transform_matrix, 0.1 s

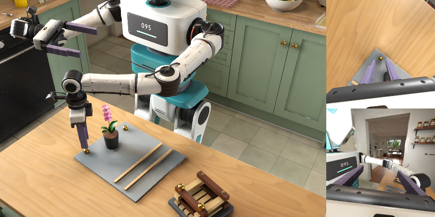R 412 -54 382, -37 93 -7, 93 35 -13, 128. L 558 32 70, 0 0 -100, -71 -70 0, 36. Base. Camera 1130 837 952, -62 -48 -61, -61 80 -1
right matrix: 0.099 0.925 -0.366 0.412 0.114 0.355 0.928 -0.054 0.989 -0.133 -0.070 0.382; gripper: 0.128
left matrix: 0.704 -0.711 0.002 0.558 -0.711 -0.704 0.002 0.032 0.000 -0.003 -1.000 0.070; gripper: 0.036
base: 0.000 0.000 0.000

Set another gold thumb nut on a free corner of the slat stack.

right matrix: 0.099 0.925 -0.366 0.412 0.114 0.355 0.928 -0.054 0.989 -0.133 -0.070 0.383
left matrix: 0.703 -0.711 0.002 0.558 -0.711 -0.703 0.002 0.032 0.000 -0.003 -1.000 0.056
